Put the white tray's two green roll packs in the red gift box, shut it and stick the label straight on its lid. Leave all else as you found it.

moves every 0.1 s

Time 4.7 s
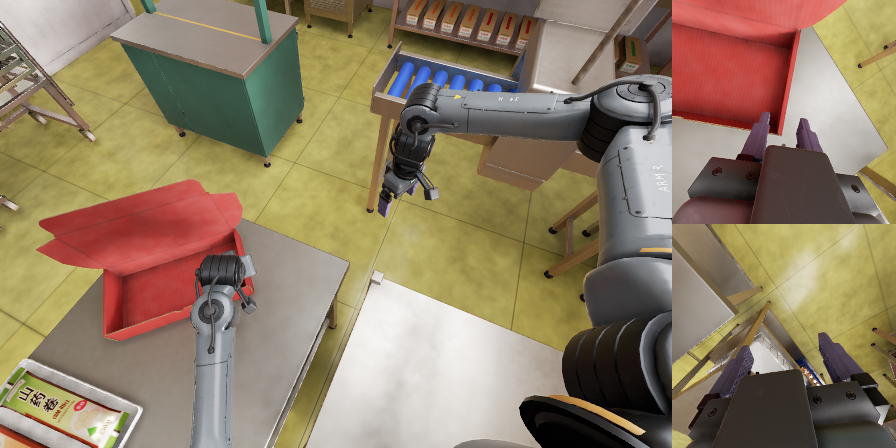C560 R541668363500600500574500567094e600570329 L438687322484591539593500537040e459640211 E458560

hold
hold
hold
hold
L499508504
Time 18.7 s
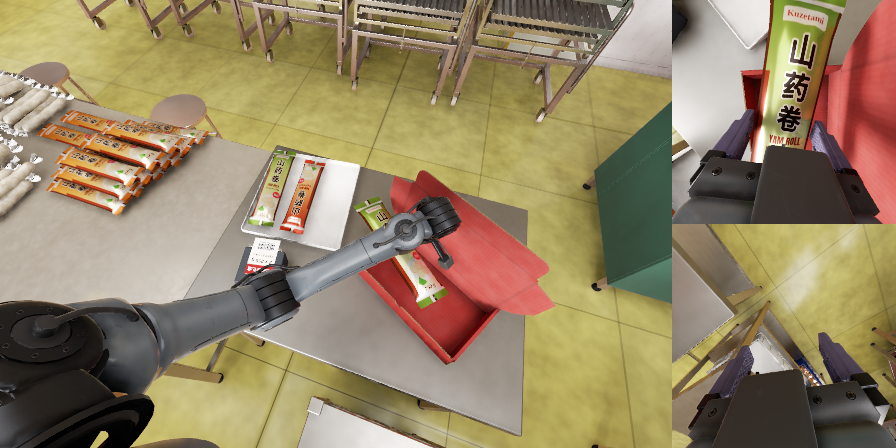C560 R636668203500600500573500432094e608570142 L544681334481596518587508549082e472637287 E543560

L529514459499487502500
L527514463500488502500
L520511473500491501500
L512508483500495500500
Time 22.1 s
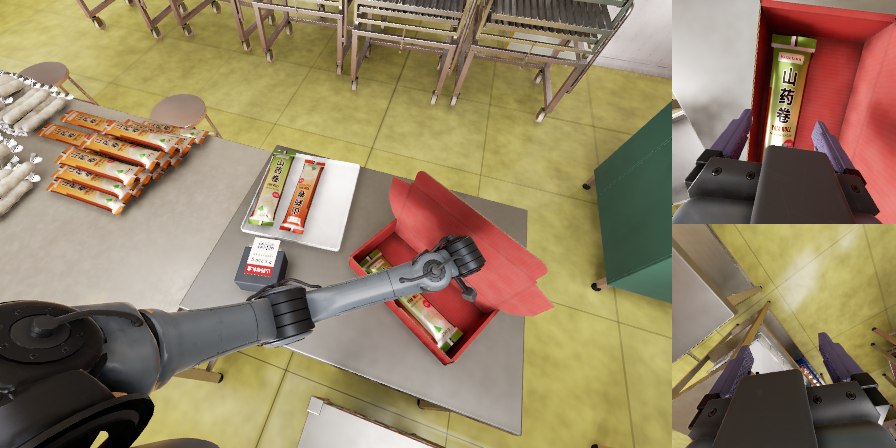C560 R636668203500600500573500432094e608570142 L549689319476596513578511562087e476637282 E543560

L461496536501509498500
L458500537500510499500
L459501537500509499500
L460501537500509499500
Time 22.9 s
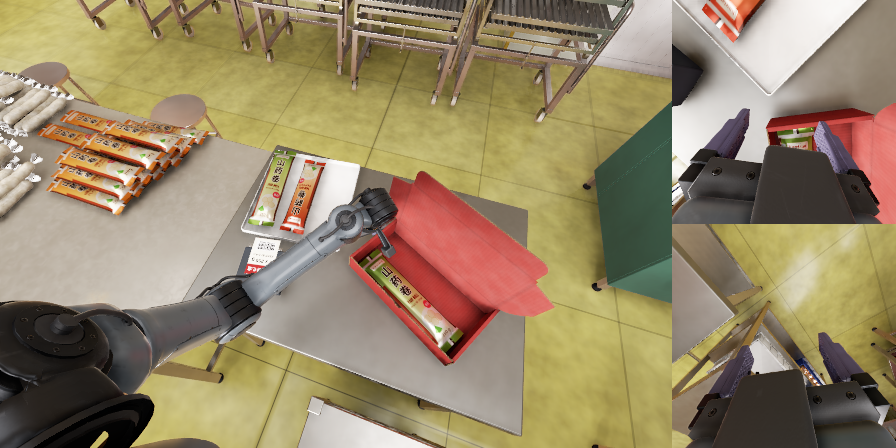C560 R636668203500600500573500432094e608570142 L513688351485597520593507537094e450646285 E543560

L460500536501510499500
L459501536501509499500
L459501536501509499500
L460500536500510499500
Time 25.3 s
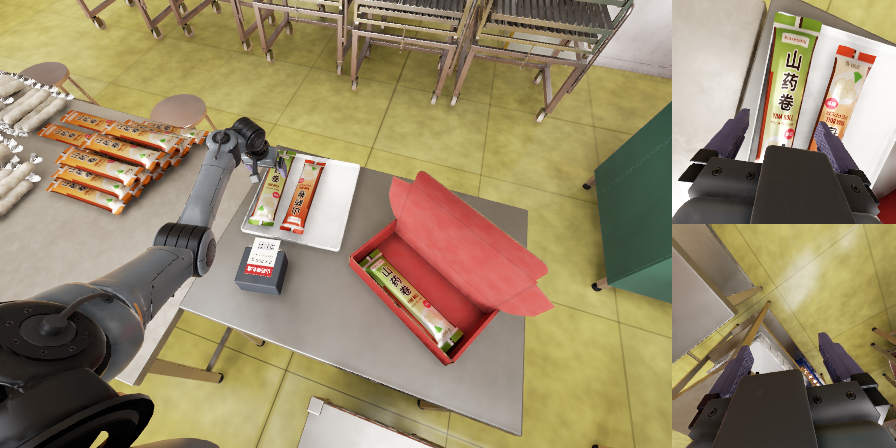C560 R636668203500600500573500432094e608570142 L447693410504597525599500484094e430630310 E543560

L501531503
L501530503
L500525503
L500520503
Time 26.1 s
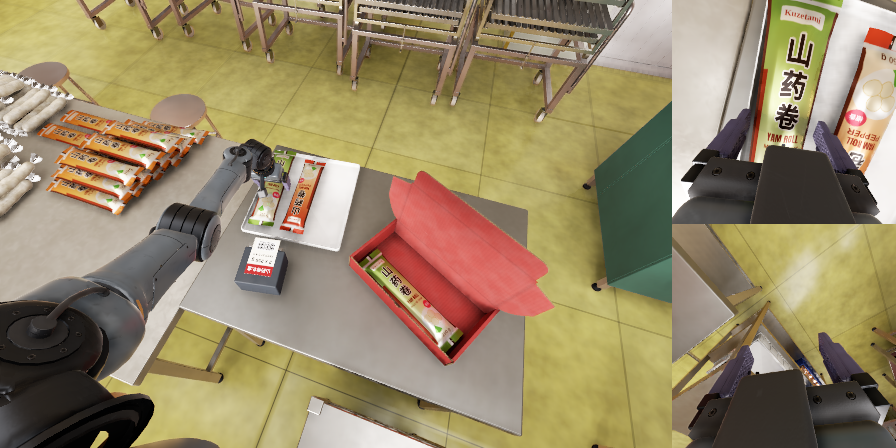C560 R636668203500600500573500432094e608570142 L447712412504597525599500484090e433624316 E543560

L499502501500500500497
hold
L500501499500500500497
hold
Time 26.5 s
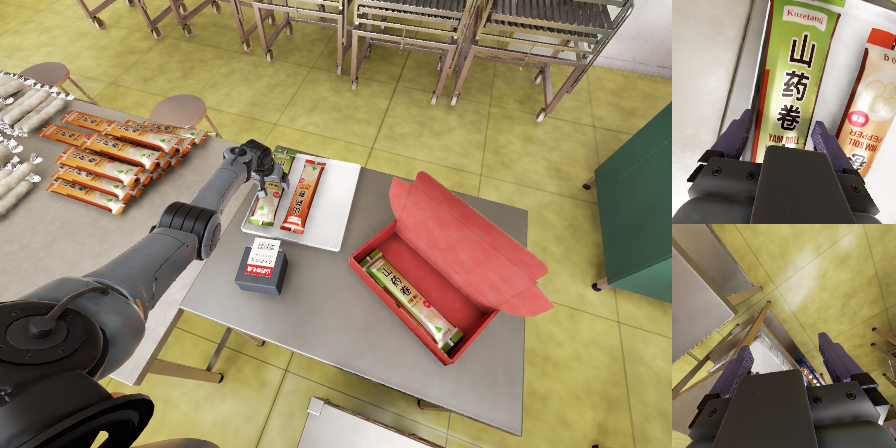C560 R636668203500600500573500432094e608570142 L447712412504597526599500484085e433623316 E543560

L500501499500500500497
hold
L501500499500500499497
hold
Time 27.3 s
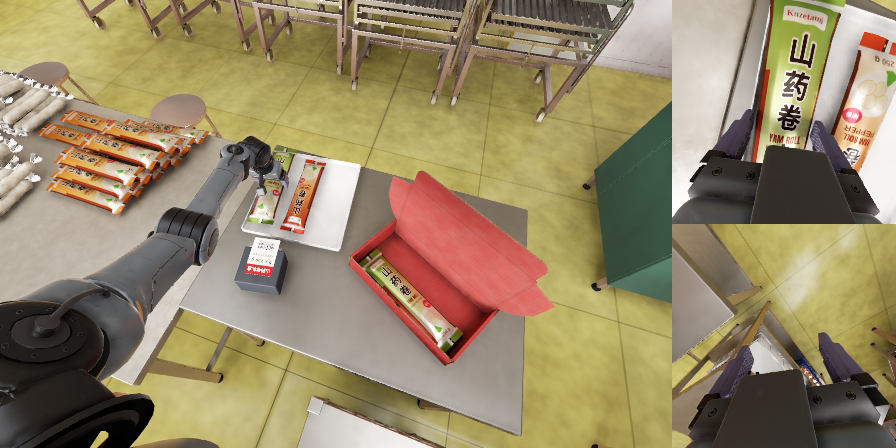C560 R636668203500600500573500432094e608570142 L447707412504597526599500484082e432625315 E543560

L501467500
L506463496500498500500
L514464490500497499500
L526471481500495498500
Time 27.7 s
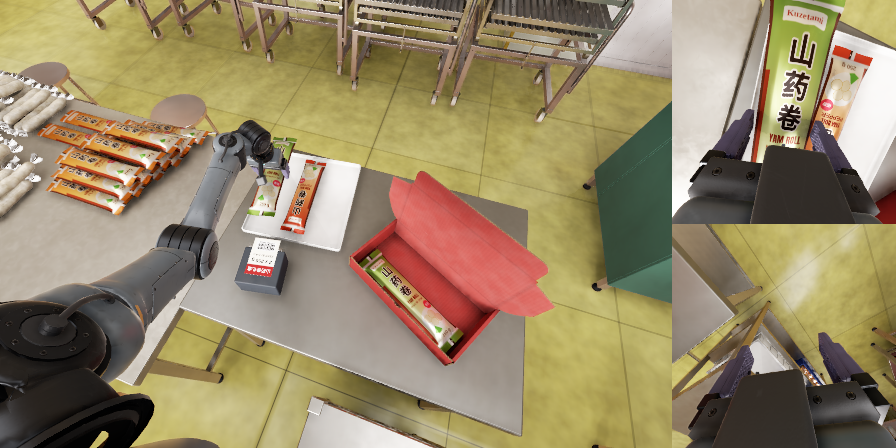C560 R636668203500600500573500432094e608570142 L450693410504596526599500486082e431631309 E543560

L536479473500492497500
L542484469501491496500
L543485469501491496500
L543486469501491496500
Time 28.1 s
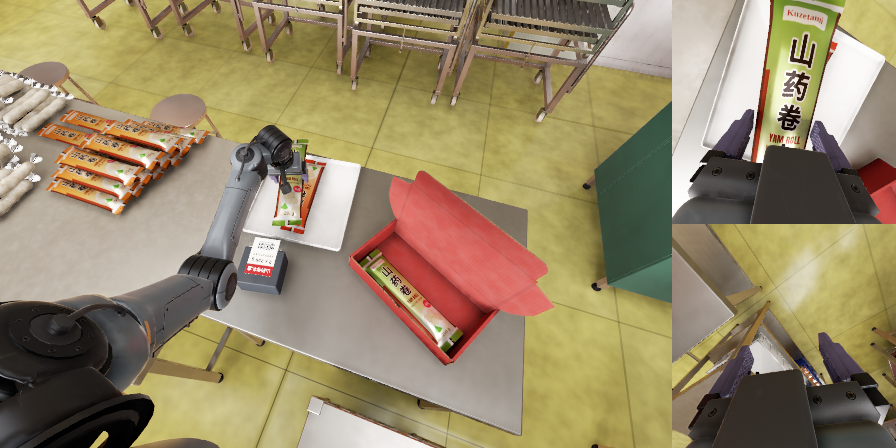C560 R636668203500600500573500432094e608570142 L467685397506596528600495499082e439640298 E543560

L543487469501492496500
L543490468501492496500
L543491468501491497500
L543491468501491497500
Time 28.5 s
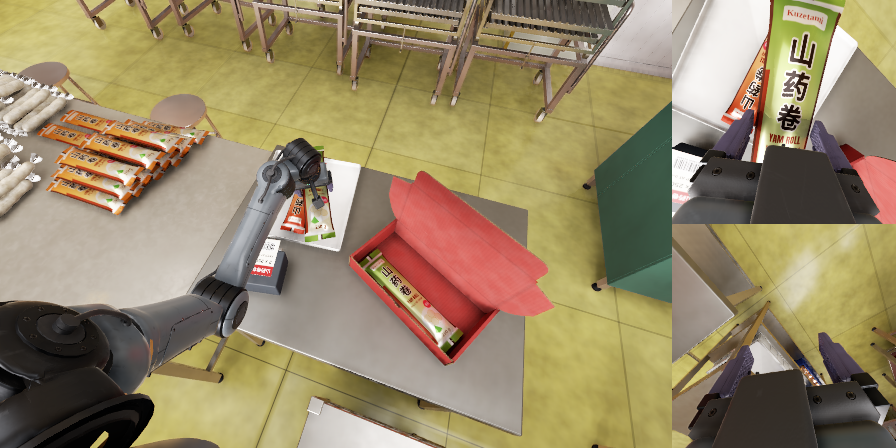C560 R636668203500600500573500432094e608570142 L488679381507595531598489514082e445646287 E543560

L543493469501491496500
L543495469501491496500
L543496468500491496500
L543497468501491496500
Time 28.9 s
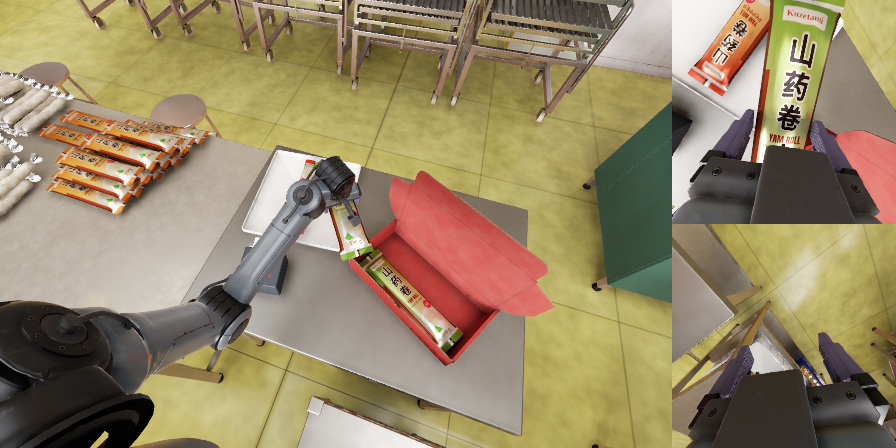C560 R636668203500600500573500432094e608570142 L507677367508594533595483528082e446647283 E543560

L543498468501491496500
L542500468501492496500
L543501469501492496500
L543503469501491496500
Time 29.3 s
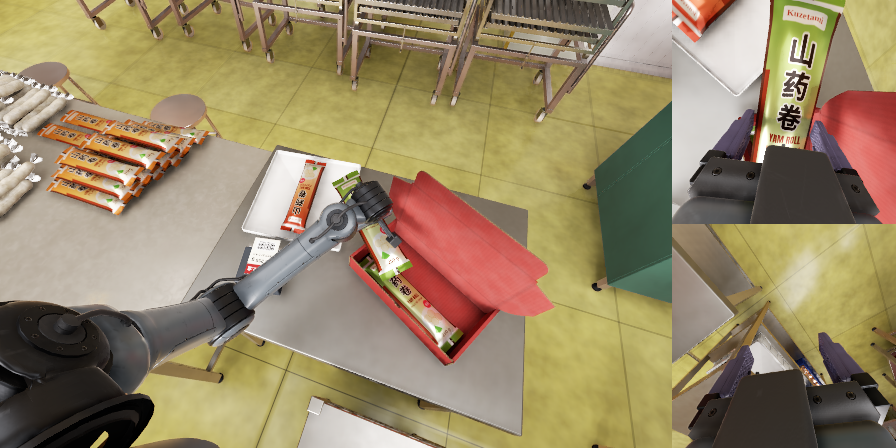C560 R636668203500600500573500432094e608570142 L526678353508593536589477540082e447647284 E543560

L543504468501491496500
L543505468501491496500
L543507468501492496500
L543509468501492496500
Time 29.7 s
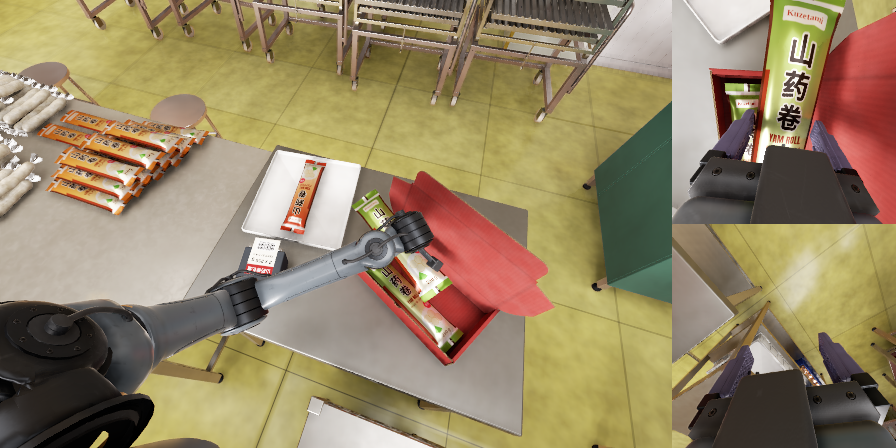C560 R636668203500600500573500432094e608570142 L545681339508592539581471551082e455644288 E543560

L541510468501491496500
L539510470501492497500
L536510473500493497500
L527507480500495497500
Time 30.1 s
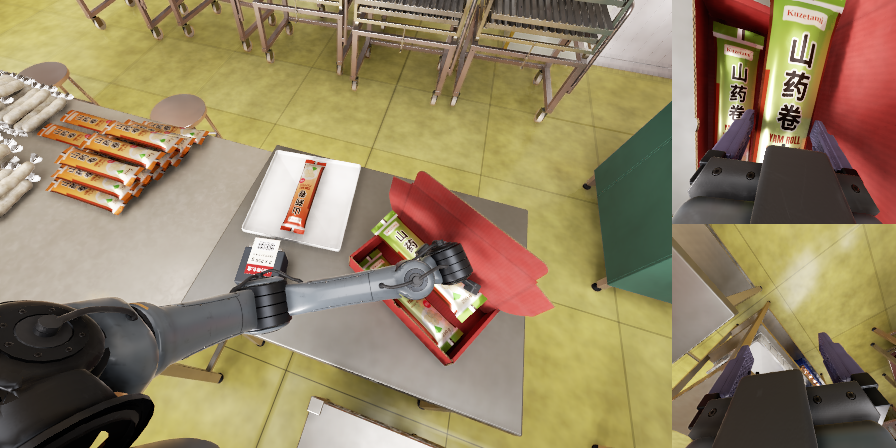C560 R636668203500600500573500432094e608570142 L562685326508591541573467560082e468639287 E543560

L517505487500497498500
L508503494
L503501498500499500500
hold
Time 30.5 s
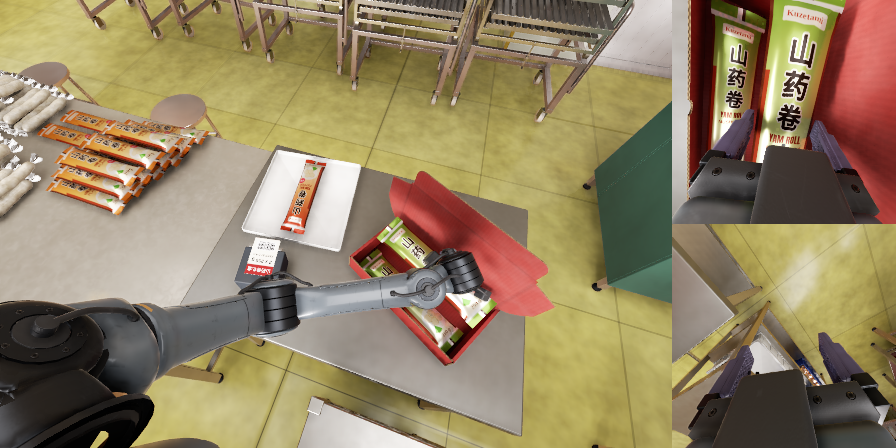C560 R636668203500600500573500432094e608570142 L565686324508591541571466562082e472638285 E543560

hold
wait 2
L503506502501500499500e499499502
L506514504e502498501
L508522506501501499500e507497498
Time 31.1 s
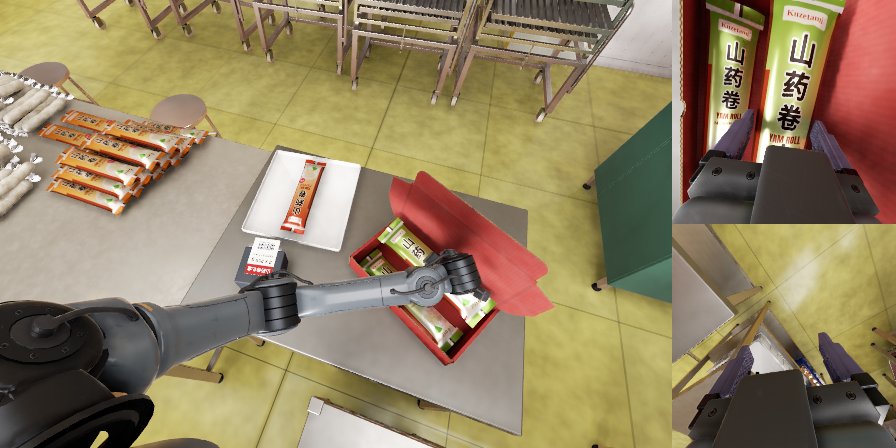C560 R636668203500600500573500432094e608570142 L566689325508590542570465562082e473638286 E543560

L510526505501501498500
L507526504
L503524502
L501522501500500500500
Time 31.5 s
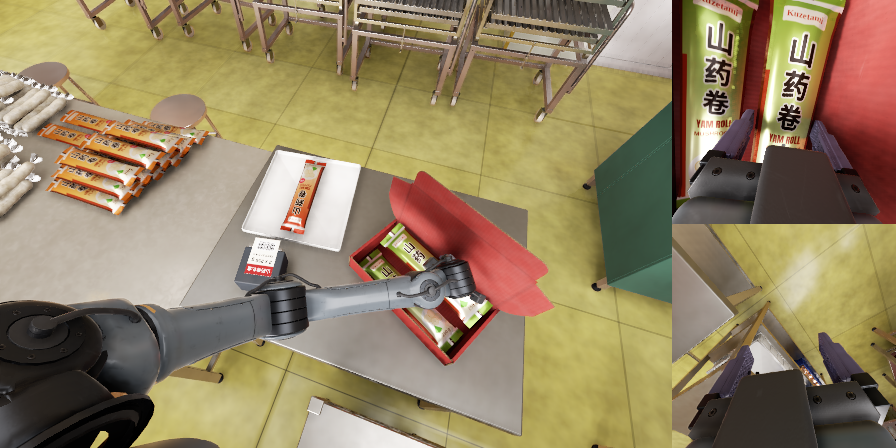C560 R636668203500600500573500432094e608570142 L569701327510590542570464561082e477636284 E543560

L501521500499500501500
L501516500498500503500
L500511500496500505500
L500508500494500507500
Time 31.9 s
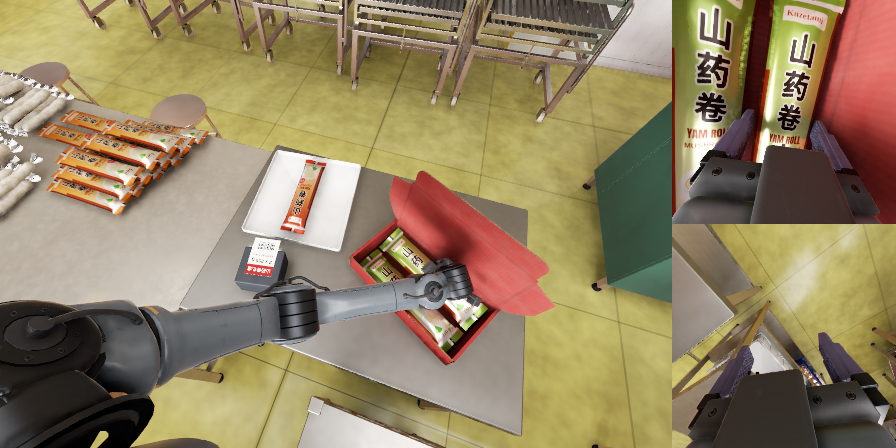C560 R636668203500600500573500432094e608570142 L569708327506592539572469562082e482634282 E543560

L499508499493500508505
L499506499494500507500
L499504499495500505500
hold
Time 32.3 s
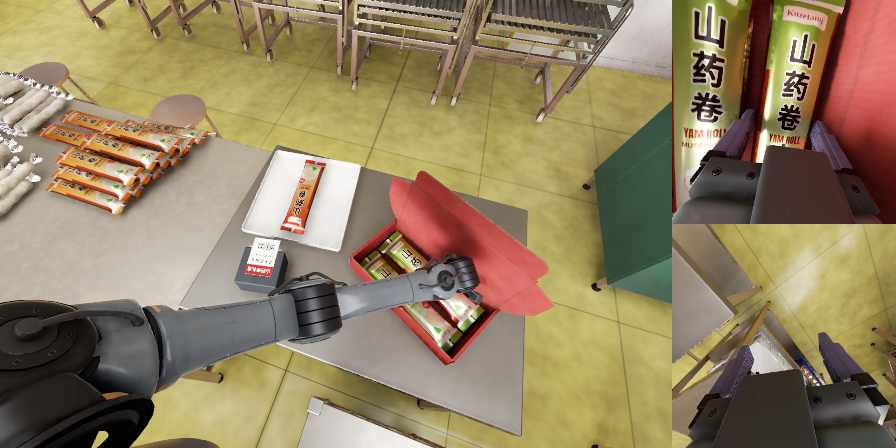C560 R636668203500600500573500432094e608570142 L569711327497595532574481564082e491626281 E543560

hold
hold
hold
hold
R497500508502499499500 L499492499
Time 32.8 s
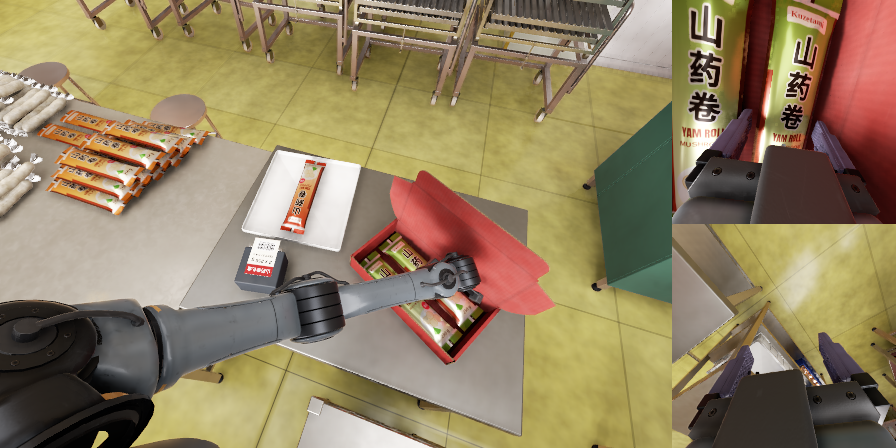C560 R636668203500600500573500432094e608570142 L569711327496595530574482565087e492626281 E543560

R494499518505497497470 L497484498
R489499530508495496500 L497478498
R485498540510493495500 L496475498
R484497547512492493500 L495471496
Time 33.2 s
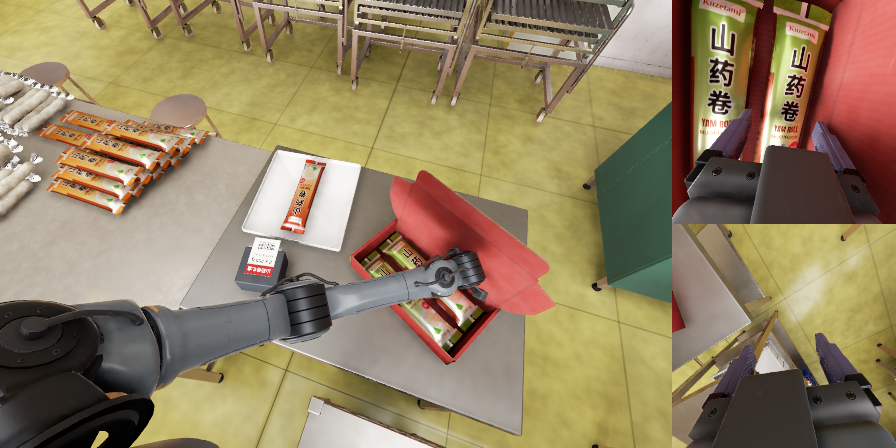C560 R632668213504600509577502436086e608571143 L568703326496595530574482565087e485631282 E543560

R483497550513492493500 L492470494
R481497550513492493500e503502509 L490469496503503499500
R482496551514492493500e503502511 L488469499506507497500
R482496550514492493500e503503512 L489478506509510496500
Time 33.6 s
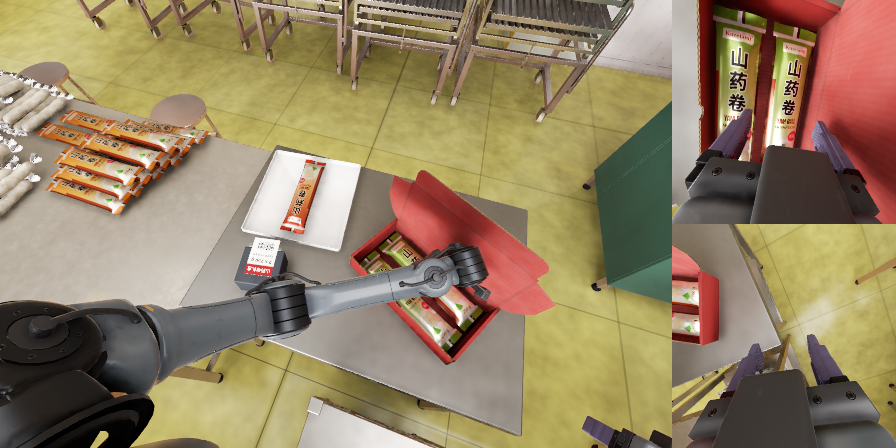C560 R624666237513594531586505448064e609572147 L564688324500594535577478560087e475637285 E543560

R481497549513491493500 L493489511511512495500
R482496550513491493500 L495494514512513495500
R481496551514492493500 L495493514512513495477
R481496550514492493500 L494493513512514496500
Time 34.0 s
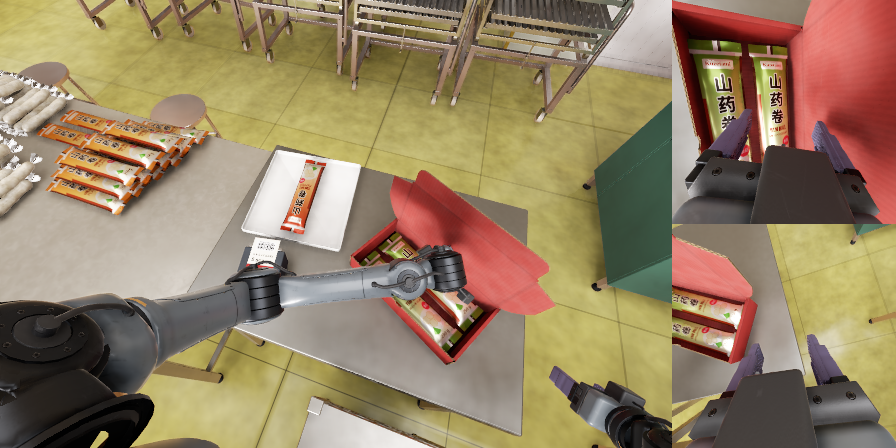C560 R616665259517584551592505461064e610576155 L561684329515586549584463539087e463639292 E543560

R481496549513492493500e502510522 L494493513512514497500e473492525
R483495546513492493500e501509522 L494493514512513497500
R485495542512493493500 L494492515512513497500
R488498530508495495500 L494492513511514499500
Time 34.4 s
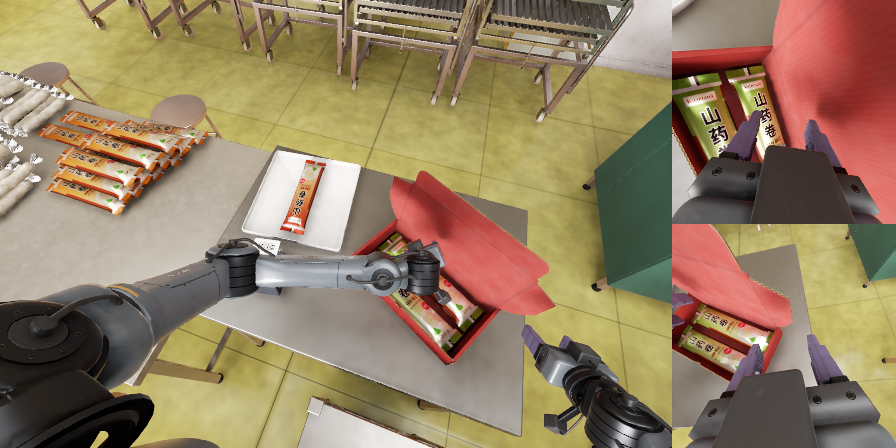C560 R608663280519571568596501472064e611581164 L558681335530574560588454513064e451634303 E543560

R492499519505496497500 L493492513511514500500
R497499509503498499500 L494491514512514500500
R499500503 L493491514512514500500
L492492514511514501500
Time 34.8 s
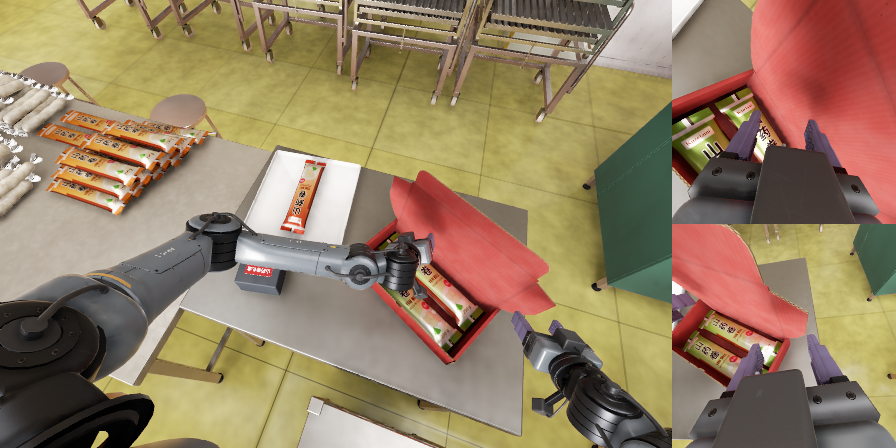C560 R605662285518567572597500476064e610583167 L555677341543563564588454486064e442626314 E543560

L492492514511515502500
L492492514511515503500e485478518
L492492514511514504500
L492491514510514505500
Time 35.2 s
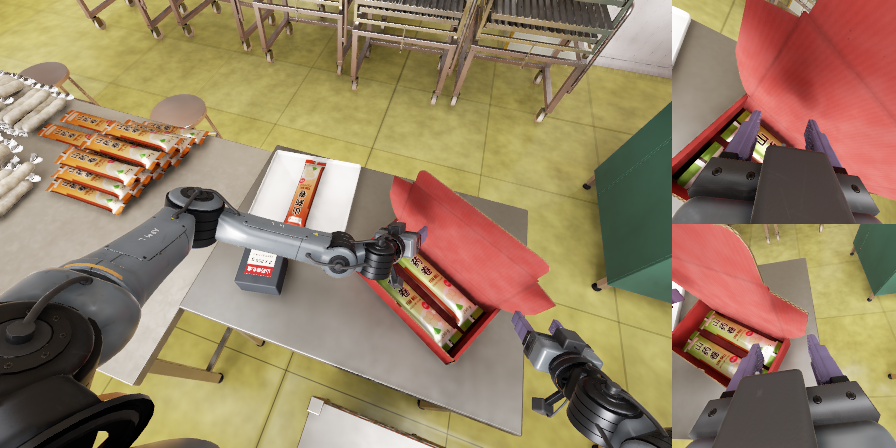C560 R605662285518567572597500476064e611583167 L551673347555554564584463460064e435617321 E543560

L491492513509515505500
L491492513509515506500
L491493513508515507500
L491492513507515507500
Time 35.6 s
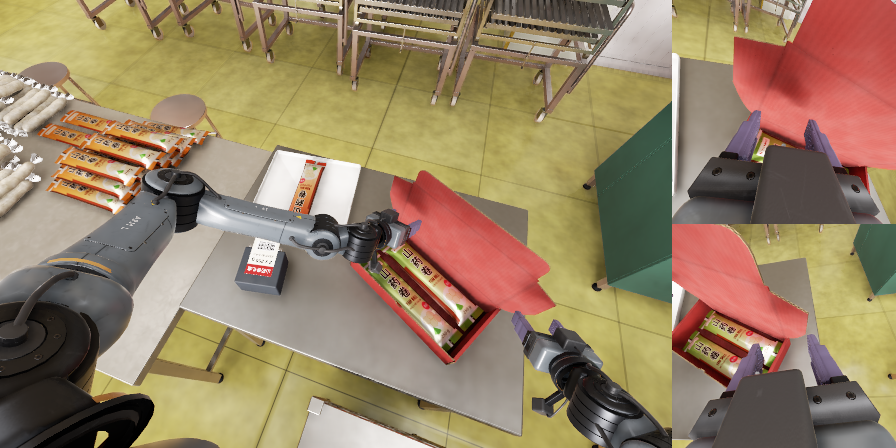C560 R605662285518567572597500476064e611583167 L548670353564552557575477437064e428610325 E543560

L490493513506515507500
L490494513505516508500e487479508
L490494513504516509500e489478508
L490494513504516509500e490480506
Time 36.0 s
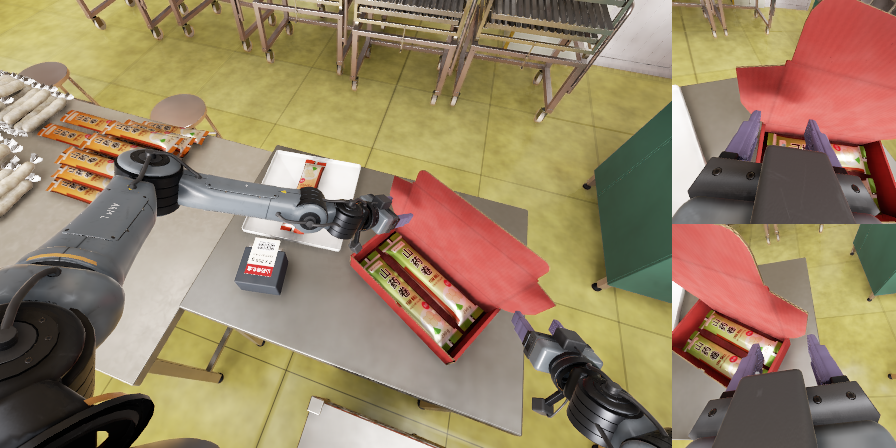C560 R605662285518567572597500476064e611583167 L543667358569556546559492420064e422601329 E543560

L490494512503516509500
R500500500 L491494511501516509500
L490494511500515509500
L490495510499515509500
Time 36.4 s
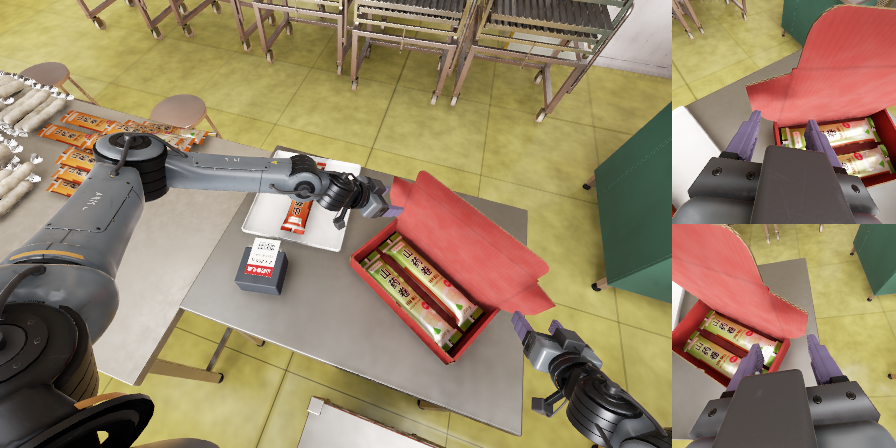C560 R605663285518567572597500476064e610583167 L539665363571563532541500409064e419594331 E543560

L490496510498516510500
L491496510498515509500
L492495509497513508500
L493497506497510506500
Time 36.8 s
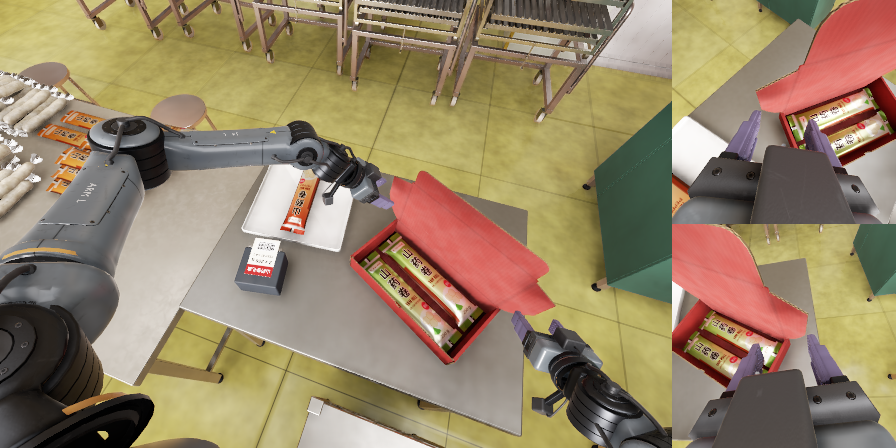C560 R605663285518567572597500476064e610583168 L534663368566574513517501402064e421589333 E543560

L496498503498507504500
L498500501
L499500501500501501500
L500500500
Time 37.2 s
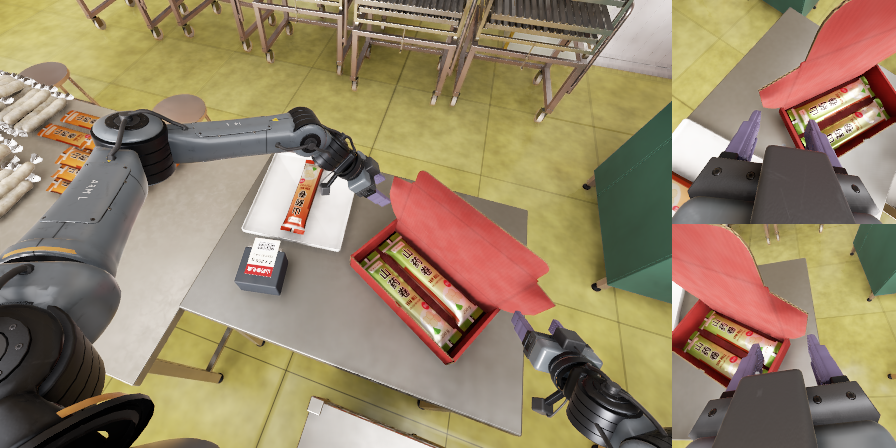C560 R605663285518567572597500476064e610583168 L533662368564577507511500401064e423587333 E543560

hold
hold
hold
R507500506 L506500506
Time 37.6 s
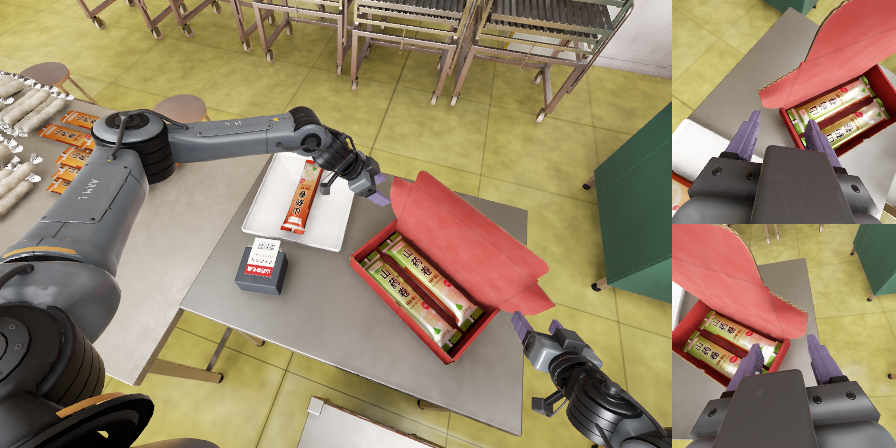C560 R606663285518567572597500476064e611583168 L533662369564577507511500401064e424587333 E543560

R514500513 L514500512499500500500
R519501520 L522502516499500501500
R518505523499500501500e499499523 L524506514
R510511523498500502500e497504528 L523512506499499502500
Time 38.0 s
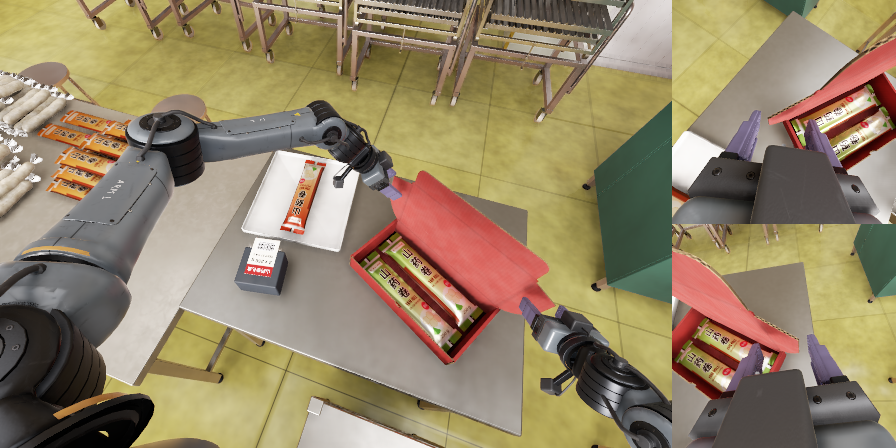C560 R613664294517568571597501476064e610583175 L543664375563577506511499401064e435588334 E543560

R500513521498500502500e496506525 L518515497
R490510511497502502500 L508511489499498503500e510501499
R485504502496504502500 L499505485498496504500e500496501
R484500498495506502500 L496500484499494504500e494497501
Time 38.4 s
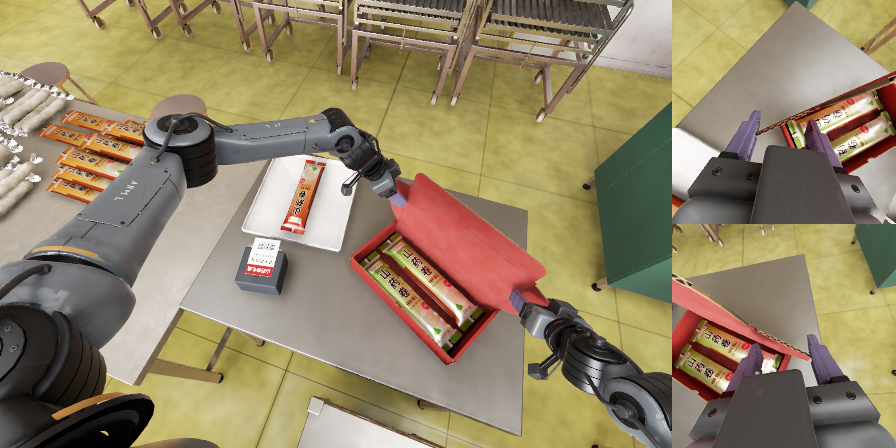C560 R610668298518572567596502471065e609585183 L545668371559581508516498401065e441589334 E543560

R482500498495508501500 L496500482499492504500
R479500499495511502500 L497500480499489504500
R477500501494514503500 L500500478499487504500
R478500505495515503500 L504500478498485503500
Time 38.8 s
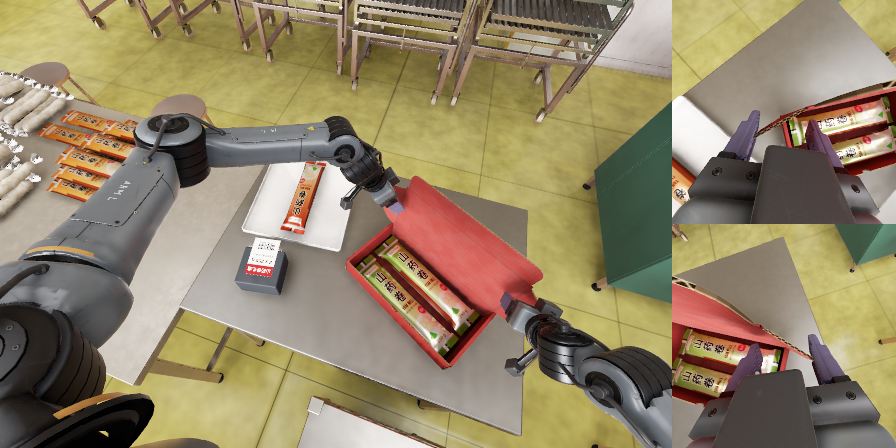C560 R604668295529579554588500452065e608585188 L542668365549585519536500407065e437589334 E543560

R481500507496516503460 L507500480498484502460
R490503501496517503460 L501503489498483503460
R491503499496517503460 L499503491498483503460
R493503497496517504460e488505525 L498503493498483503460
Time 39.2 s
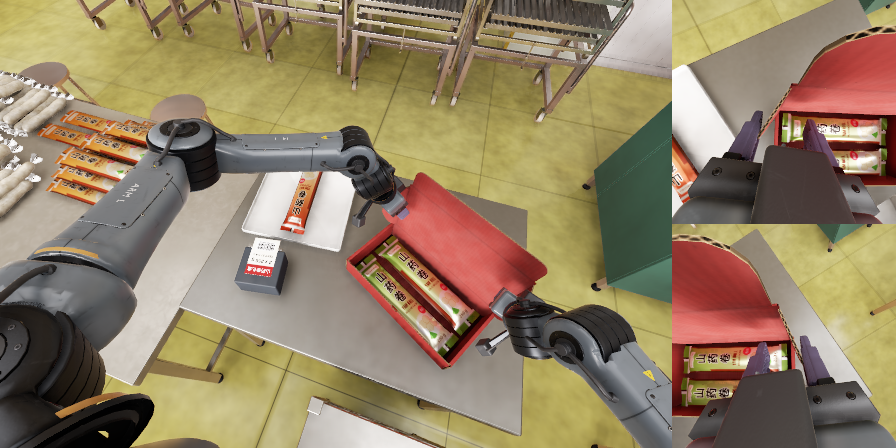C560 R599669296538583541573500432038e603588200 L542669361539587529559500419052e441591333 E543560

R494502497497516504473e489503522 L497502494497485503460
R496501497497512503500 L498502495498488502473
R497501498498508502500 L499501496499492501500
L499501497499496501500
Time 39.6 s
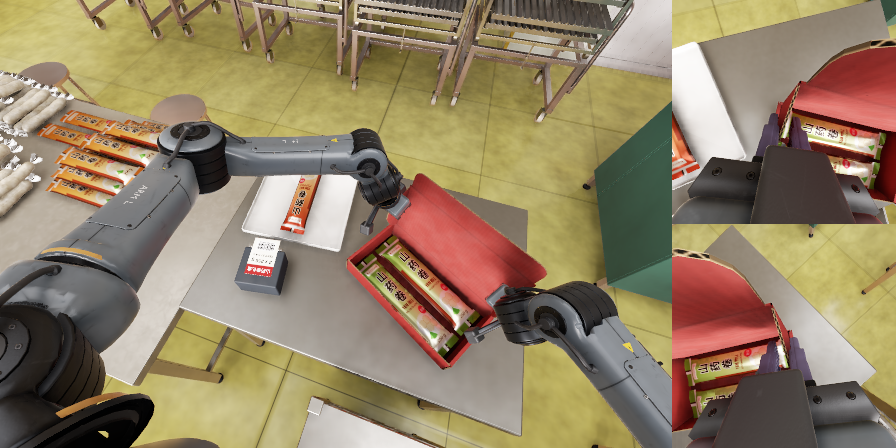C560 R598669295541586532561501421018e599589207 L541669359532589532571500429018e445592333 E543560

R499500500500502500500
hold
R499500500500500500488 L501501499500500500488
hold
